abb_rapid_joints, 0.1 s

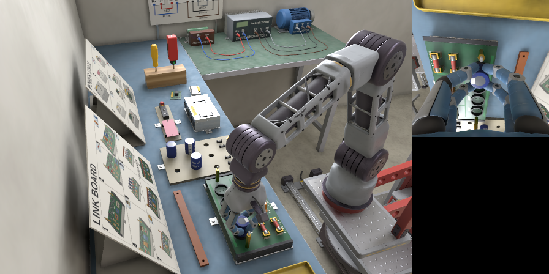R joints -18 17 94 -1 70 13, 813 161 64, 0 -2 -100, 100 10 -1, 4, tips 21 -9 144, 18 11 145, -18 12 145, -18 -14 145. Torso joints 148. Base. Camera 1037 591 715, -23 -75 -62, -96 29 0
MoveAbsJ [-18.3,16.7,94.3,-0.8,69.5,13.1], vmax, fine, tool0;
g_MoveTo 4.1;
Set_thumb [20.7,-8.8,144.4];
Set_index [18.4,11.3,144.9];
Set_middle [-18.4,11.7,144.7];
Set_ring [-18.4,-13.7,145.1];
Set_torso [148.2];
Set_base [0.0,0.0,0.0];

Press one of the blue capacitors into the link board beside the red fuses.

MoveAbsJ [-18.3,16.6,94.1,-0.7,69.9,13.2], vmax, fine, tool0;
g_MoveTo 1.5;
Set_thumb [19.7,-14.8,144.4];
Set_index [18.4,11.3,143.9];
Set_middle [-18.4,11.7,143.7];
Set_ring [-18.4,-11.7,144.1];
